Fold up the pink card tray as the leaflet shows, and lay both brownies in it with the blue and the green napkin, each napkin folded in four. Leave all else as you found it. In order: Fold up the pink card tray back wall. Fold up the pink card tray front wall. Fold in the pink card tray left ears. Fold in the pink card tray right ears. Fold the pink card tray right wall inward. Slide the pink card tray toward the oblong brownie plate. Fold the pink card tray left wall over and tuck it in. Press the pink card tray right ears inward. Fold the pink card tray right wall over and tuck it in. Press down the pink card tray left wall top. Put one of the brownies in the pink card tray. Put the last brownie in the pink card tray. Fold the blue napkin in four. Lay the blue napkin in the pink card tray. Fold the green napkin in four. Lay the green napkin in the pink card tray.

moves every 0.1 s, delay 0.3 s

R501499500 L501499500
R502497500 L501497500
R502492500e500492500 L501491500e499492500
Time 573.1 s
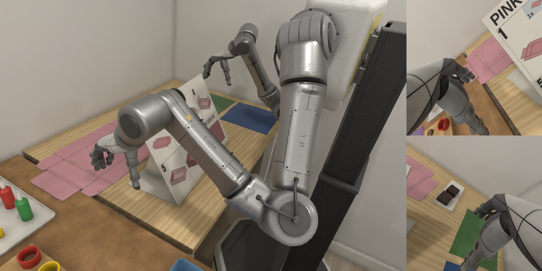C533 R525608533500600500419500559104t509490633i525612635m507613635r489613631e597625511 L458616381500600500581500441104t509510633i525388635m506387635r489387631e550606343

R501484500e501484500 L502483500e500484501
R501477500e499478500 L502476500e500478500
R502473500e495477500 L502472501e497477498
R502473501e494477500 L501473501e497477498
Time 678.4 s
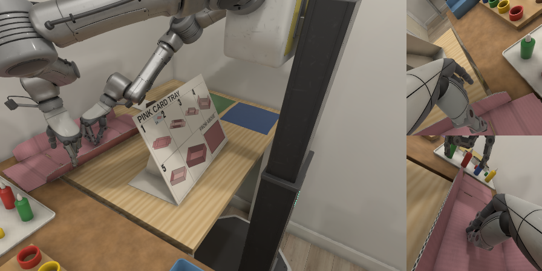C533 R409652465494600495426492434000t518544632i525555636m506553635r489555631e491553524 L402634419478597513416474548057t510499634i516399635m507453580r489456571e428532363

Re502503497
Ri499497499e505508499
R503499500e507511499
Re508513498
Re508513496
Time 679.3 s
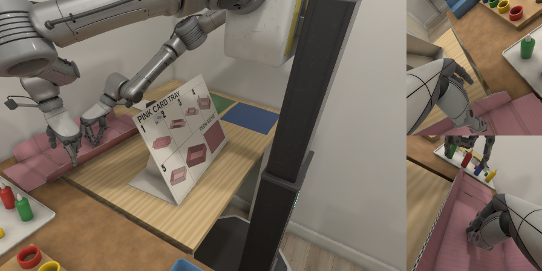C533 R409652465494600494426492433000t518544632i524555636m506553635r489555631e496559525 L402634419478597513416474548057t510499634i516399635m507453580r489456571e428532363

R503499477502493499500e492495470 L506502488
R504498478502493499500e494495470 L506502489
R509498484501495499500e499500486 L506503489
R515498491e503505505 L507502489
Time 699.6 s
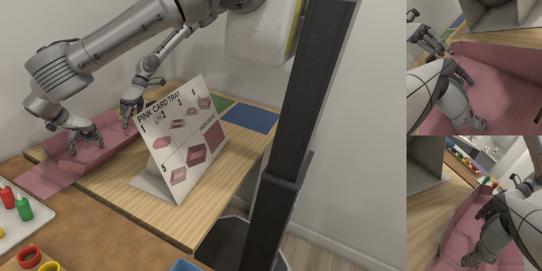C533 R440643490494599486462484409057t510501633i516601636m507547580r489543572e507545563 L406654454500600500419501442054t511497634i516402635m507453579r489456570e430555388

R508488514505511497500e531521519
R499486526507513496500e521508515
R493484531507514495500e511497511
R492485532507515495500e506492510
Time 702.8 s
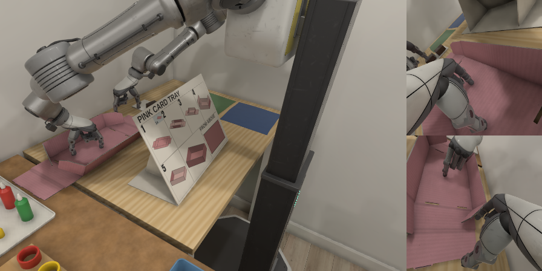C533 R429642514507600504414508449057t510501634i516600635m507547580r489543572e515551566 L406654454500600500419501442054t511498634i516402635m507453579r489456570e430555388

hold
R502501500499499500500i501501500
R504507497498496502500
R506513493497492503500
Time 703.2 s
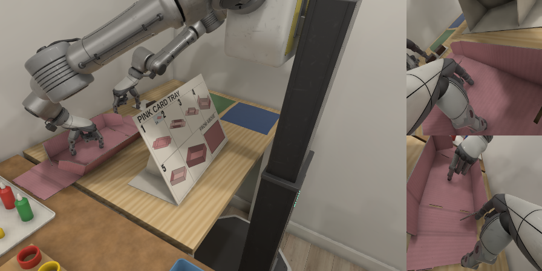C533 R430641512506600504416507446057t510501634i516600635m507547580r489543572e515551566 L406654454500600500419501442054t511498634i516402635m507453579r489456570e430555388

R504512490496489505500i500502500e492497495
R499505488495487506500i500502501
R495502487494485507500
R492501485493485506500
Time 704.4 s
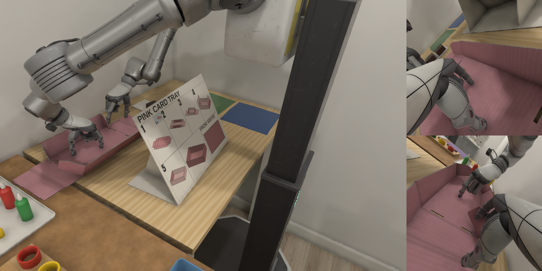C533 R421647502490598485446482418057t510501634i516600635m507547580r489543572e489532546 L406654454500600500419500442054t511497634i516401635m507453579r489456570e430555388

R503496502501498500500
R506489508504494498500e496488500
R507484512507492497500e493481500
R507482514507491496500e493478498
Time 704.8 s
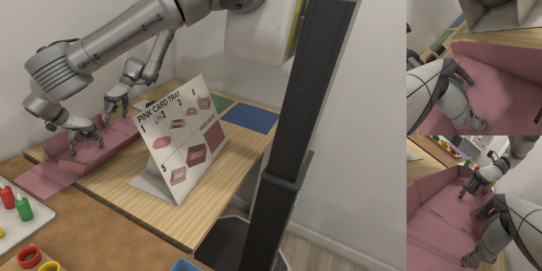C533 R420647501491598484448482416057t510501634i516601635m507547580r489543572e488533543 L406654454500600500419501442054t511498634i516402635m507453579r489456570e430555388

R512483512507490496500i501501500e494479500
R519484509507490497500e497478506
R524486506506490497500e500478508
R525486506506490498500i500499500e500479508
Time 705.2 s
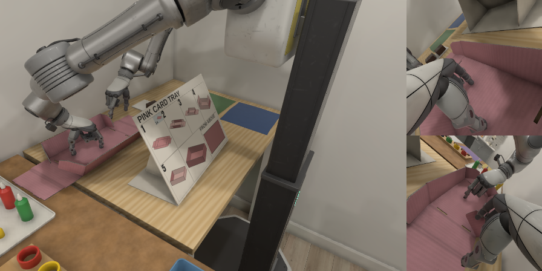C533 R423641506496600492458491410058t510501634i516601635m507547580r489543572e486525544 L406654454500600500419501442054t511498634i516402635m507453579r489456570e430555388

R526486505506490498500e499480506
R525486505506489497500e501479505
R525489501505488497500e498485500
R523496495504487498500e497493496
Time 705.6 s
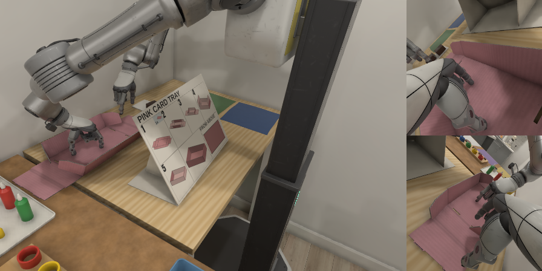C533 R432635509499600502472502404057t510501634i517601636m507547580r489543572e486515549 L406654454500600500419501442054t511498634i516402635m507453579r489456570e430555388

R521501491503486500500e497499495
R522504490503486500500
R522503490504486499500
R522503490504486499500
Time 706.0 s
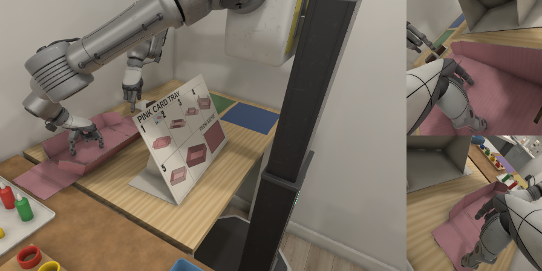C533 R442632509500600509489509401057t510501634i516601636m507547580r489543572e486508551 L406654454500600500419501442054t511498634i516402635m507453579r489456570e430555388

R521503490503486500500
R522503490503486500500e495501490
R518502493503489500500e496501492
Re497501494
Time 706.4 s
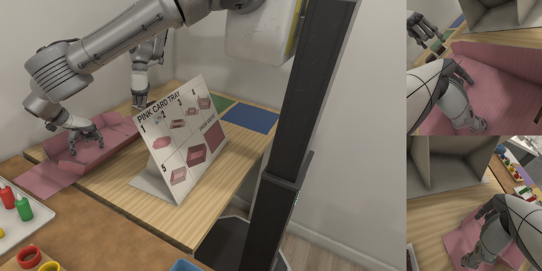C533 R450633504498599514510515402057t510501634i516601636m507547580r489543572e484506547 L406654454500600500419501442054t511498634i516402635m507453579r489456570e430555388

R503499499500498499500
hold
R501500500500500500500
R502503500501502502500
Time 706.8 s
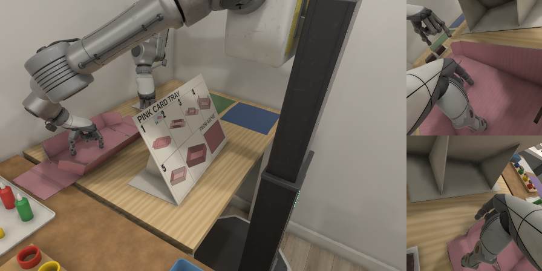C533 R456634502496598517522518404057t510501634i516601636m507547580r489543572e483506545 L406654454500600500419501442054t511498634i516402635m507453579r489456570e430555388

R505507500503505506500
R508510499504506509500
R508510499504507510500
R508516499504508510500
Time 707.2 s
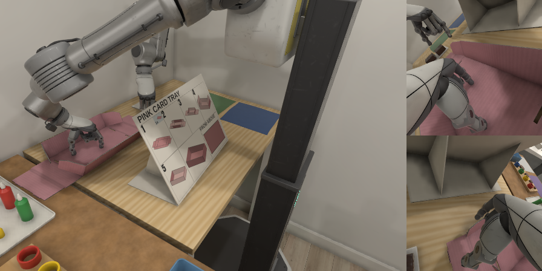C533 R456635502495598518520519404057t510501634i516601636m507547580r489543572e483506544 L406654454500600500419501442054t511498634i516402635m507453579r489456570e430555388

R508524499504509511500
R502521502502510509500
R492506509498511505500
R483495513494513502500
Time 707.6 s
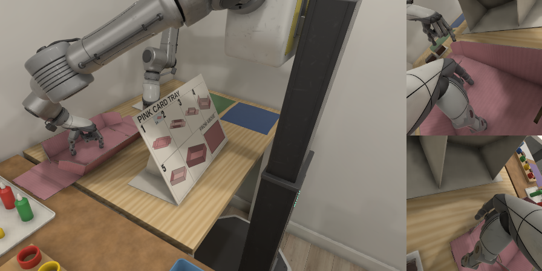C533 R458641501484595526507527404057t510501634i516601636m507547580r489543572e487511551 L406654454500600501419501442054t511498634i516402635m507453579r489456570e430555388

R481494510492515500500
R480496506491515500500
R481499502489515500500i499500500
R484501500489514500500
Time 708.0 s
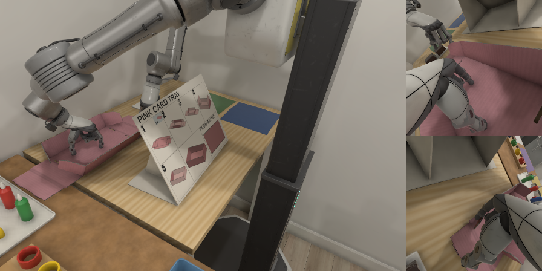C533 R455644504482595526491525404057t510501634i517601636m507547580r489543572e493520559 L406654454500600500419501442054t511498634i516402635m507453579r489456570e430555388

R490502497491510500500i499501500
R493502496493508501500
R493502496493508501500
R494503493492509501500
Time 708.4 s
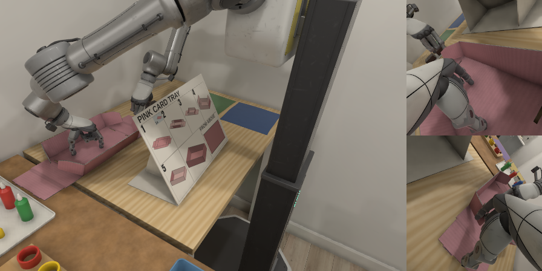C533 R447644505488598514468510406057t510501634i516601636m507547580r489543572e499527564 L406654454500600500419501442054t511498634i516402635m507453579r489456570e430555388

R494503489490511501500
R495503486489512501500
R496501485489512501500
R498501484491511501500i500501499
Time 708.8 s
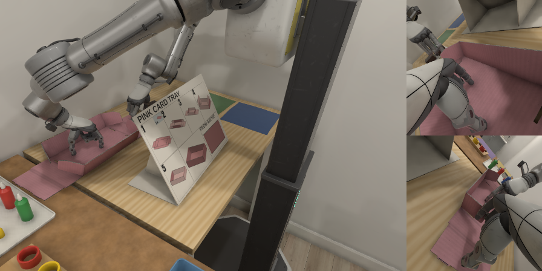C533 R443645502488599505457499410057t510501634i516601636m507547580r489543572e504535566 L406654454500600500419501442054t511498634i516402635m507453579r489456570e430555388

R499501483493510500500
R501501483493509500500
R502501483493508500500
R503501487495506500500
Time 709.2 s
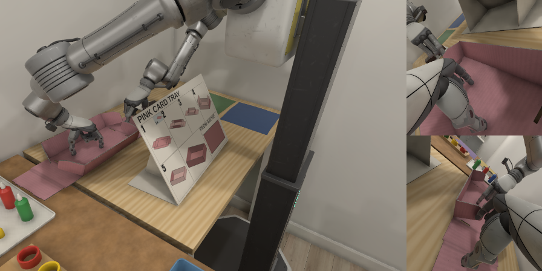C533 R442646496488599494444488418057t510501634i516600636m507547580r489543572e513547567 L406654454500600500419501442054t511498634i516402635m507453579r489456570e430555388

hold
hold
hold
R502496504500499499500
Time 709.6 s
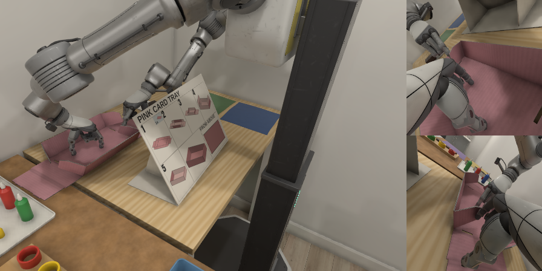C533 R442646489487598486434481427057t510501634i516601635m507547580r489543572e519557565 L406654454500600500419501442054t511498634i516402635m507453579r489456570e430555388

R503490510502498499500
R504485515503497498500i501501501
R505483516503496498500
R508484522501496499500
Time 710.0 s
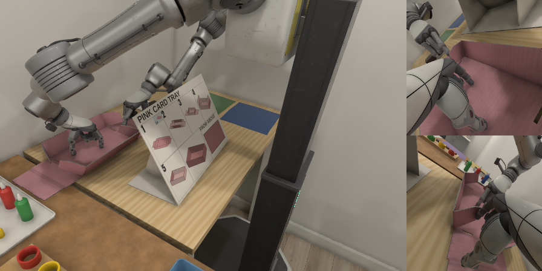C533 R442645490488598486435482426058t510501634i516601635m507547580r489543572e519556566 L406654454500600500419501442054t511498634i516402635m507453579r489456570e430555388

R512486528498495500500i500499500
R516488534497495502500
R516488537496495502500
R514491529497496502500
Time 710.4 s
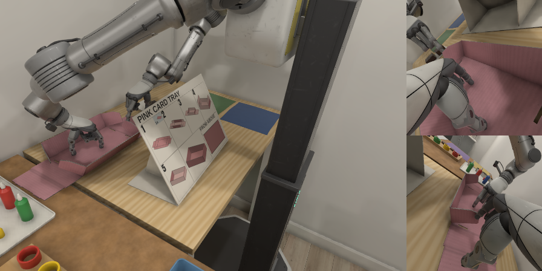C533 R445639498490599488438485423058t510501634i517602636m507547580r489543572e517545572 L406654454500600500419501442054t511498634i516402635m507453579r489456570e430555388

R507495514498498501500
hold
hold
hold
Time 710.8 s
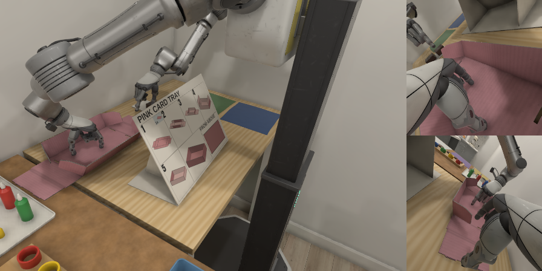C533 R450635510488598483444479420057t510501634i517601636m507547580r489543572e524539581 L406654454500600500419501442054t511498634i516402635m507453579r489456570e430555388

hold
R501501500499500501500t500502500i499499500 L504492498499505502500t500495500i500504500
R502501500498499501500t500506501i500497501r500500499 L505480498498509503500t501488500i501512500m500500499r500500499
R503501500497499502500t500514501i500488501m500500497r500501497 L505472498498511503500t501478500i501523499m500500497r500500497
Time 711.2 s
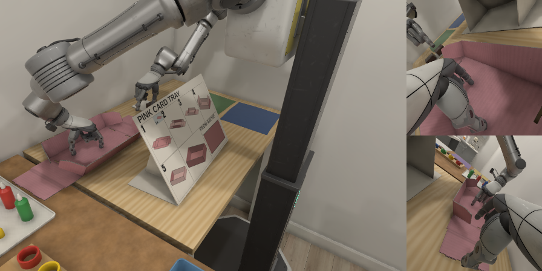C533 R450635510488598483444479420057t510501634i517601636m507547580r489543572e524538581 L406654454500600500419501442054t511498634i516402635m507453579r489456570e430555388

R503501500497499502500t500502500i500499499m501500500r499500500 L506471497498512503500t501477498i502523496m500500497e490481496
R504502500497499502500i500501499m500500501r500500501 L506471498498512503500t500504497i500494497m500500503r500500502e490481498
R503502501497499502500t500501500i500501500m500500501 L505473498498512503500t499510495i499488495m500500504r500500504e492483498
R503503501497499502500t500499500i500499500 L510483496499513503500t499510495i499489495e496490497
